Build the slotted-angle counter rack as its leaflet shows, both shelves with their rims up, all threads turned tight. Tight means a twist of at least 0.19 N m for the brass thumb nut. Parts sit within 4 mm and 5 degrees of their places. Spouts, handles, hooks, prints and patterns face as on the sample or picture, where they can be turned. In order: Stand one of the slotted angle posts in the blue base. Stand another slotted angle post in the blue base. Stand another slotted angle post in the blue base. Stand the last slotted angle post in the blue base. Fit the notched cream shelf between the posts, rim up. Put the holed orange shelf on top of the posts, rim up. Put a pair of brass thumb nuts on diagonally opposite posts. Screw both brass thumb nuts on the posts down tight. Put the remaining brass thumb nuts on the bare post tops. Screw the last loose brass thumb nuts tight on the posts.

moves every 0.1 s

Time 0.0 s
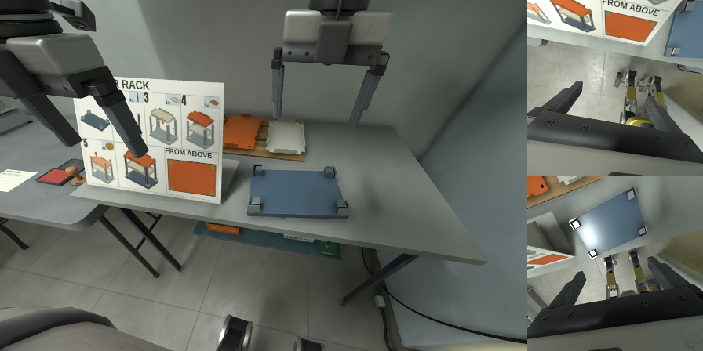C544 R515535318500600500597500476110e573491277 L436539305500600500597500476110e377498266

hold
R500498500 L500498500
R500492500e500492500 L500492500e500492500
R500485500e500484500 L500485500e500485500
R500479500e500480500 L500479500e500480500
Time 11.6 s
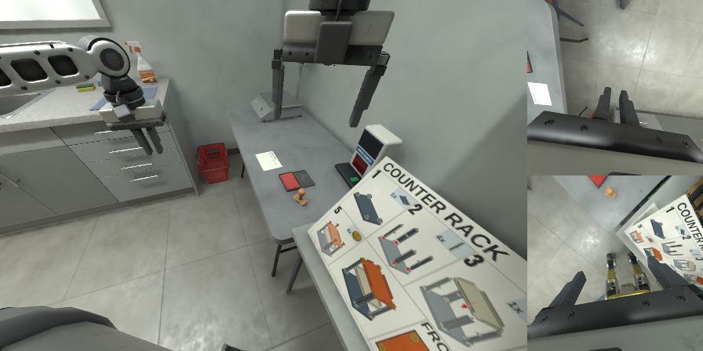C544 R515535318500600500597500476110e572492278 L421573349500600500402500479016e380517287

R501500500 B501500457
L501500501 B501500452
B501500447
B501500442
B501500437
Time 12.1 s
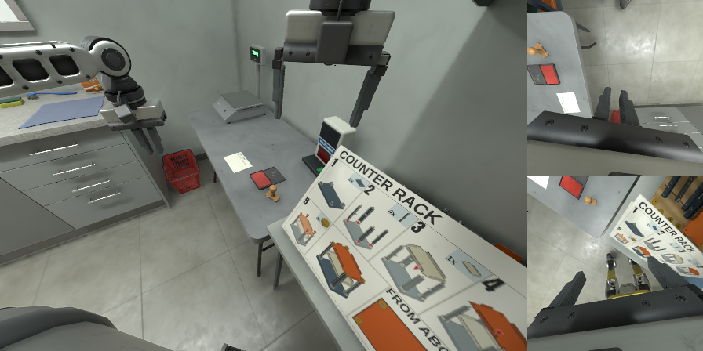C544 R515535318500600500597500476110e572492279 L421573349500600500402500479016e380517286

B500500433
B500500430
R501500499 B501500427
B501500424
L501500500 B501500421
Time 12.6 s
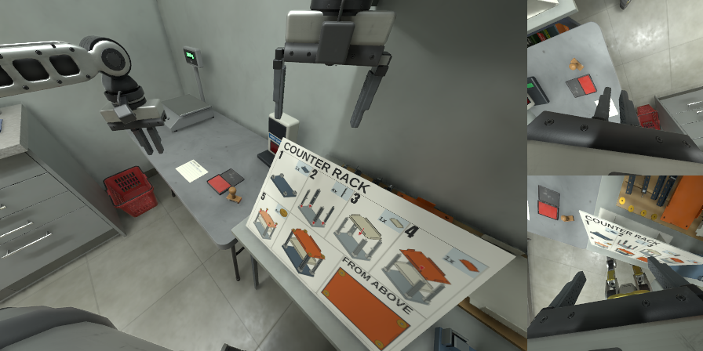C544 R516535318500600500597500476110e574492276 L421573349500600500402500479016e381517289

B501500419
B501500418
B501500417
B501500416
B501500416
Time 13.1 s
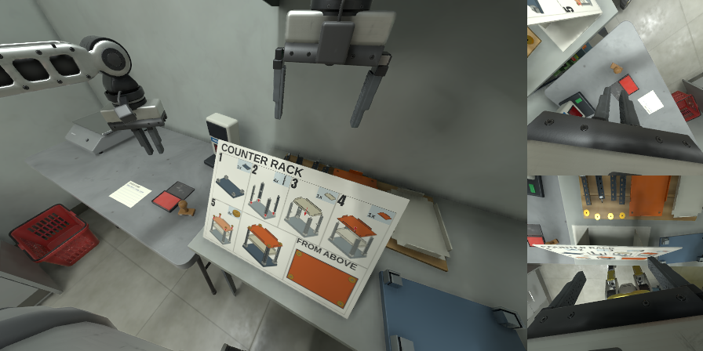C544 R516535318500600500597500476110e572492279 L422573349500600500402500479016e379517285

B501500417
B501500418
B501500420
B501500422
B501500424
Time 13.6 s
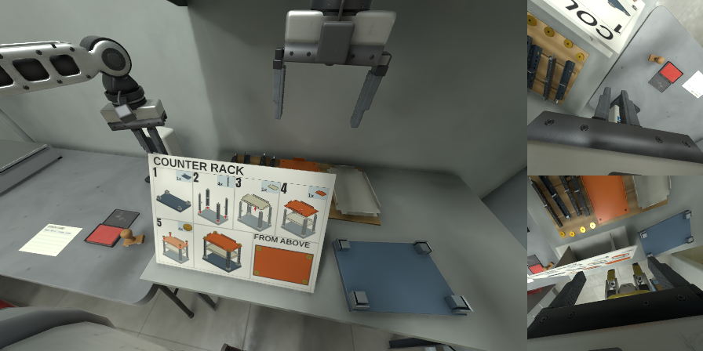C544 R516535318500600500597500476110e572492279 L422573349500600500402500479016e379517285

B501500427
B501500431
B501500435
B501500438
B501500443
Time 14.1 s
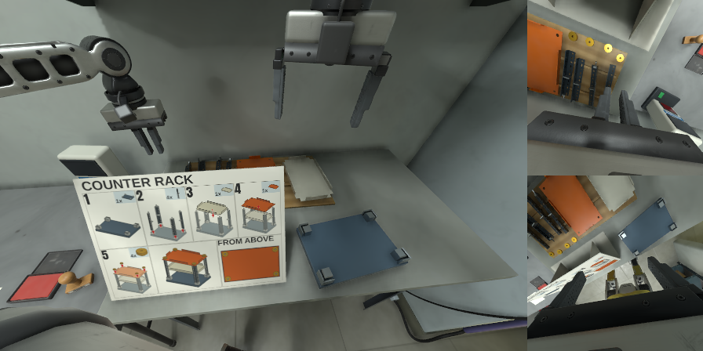C544 R516535318500600500597500476110e572492278 L422573349500600500402500479016e380517286

L499500500 B501500448
R499500500 B500500453
B500500459
B500500465
B501500470
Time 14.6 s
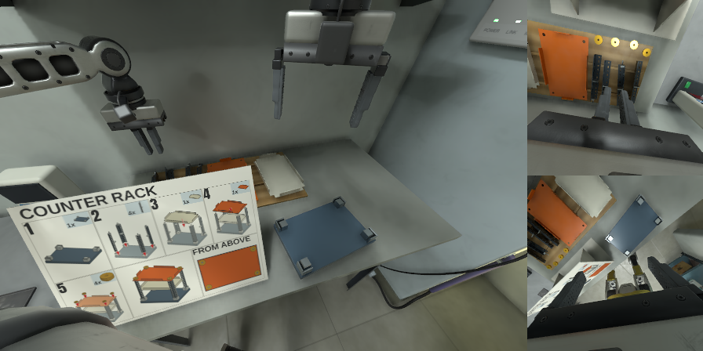C544 R515535318500600500597500476110e573492278 L421573349500600500402500479016e380517287

B501500476
B500500483
R499500500 L499500499 B500500489
hold
L499500500
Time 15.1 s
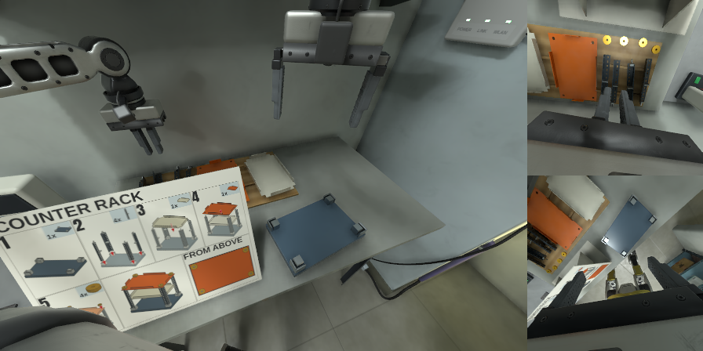C544 R515535318500600500597500476110e573492277 L421573349500600500402500479016e381517289

hold
hold
hold
hold
L500502501500494500500
L501505502500487500500
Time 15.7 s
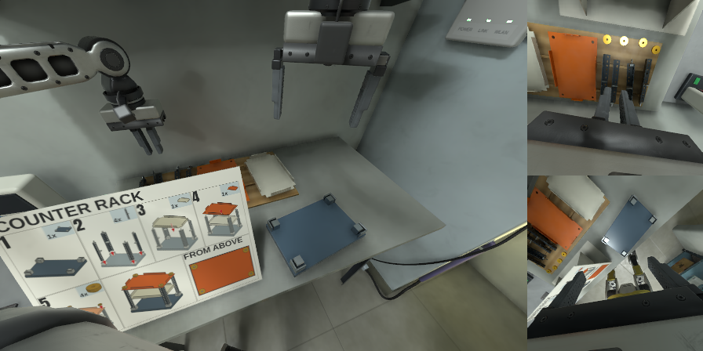C544 R515535318500600500597500476110e573492277 L421573349500600500402500478016e381517288

L503510503500476500500
L503513504500466500500
L503516505500460500500
L504517507500456500500e506498507
L504517507500454500500e506498507
